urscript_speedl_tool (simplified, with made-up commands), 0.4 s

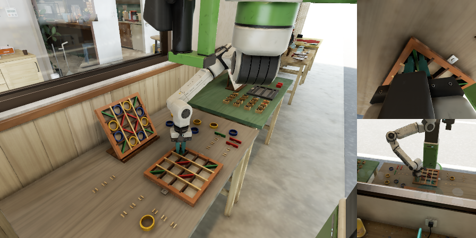R 20 625 754, 0 100 0, 99 0 16, 16. Base. Camera 650, 1 51 86, 100 -2 0

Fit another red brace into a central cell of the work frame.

speedl(in_tool([0.000, 0.000, -0.036, 0.00, 0.00, 0.01]), a=5)
rq_move(212)
set_base([0.000, 0.000, 0.000])
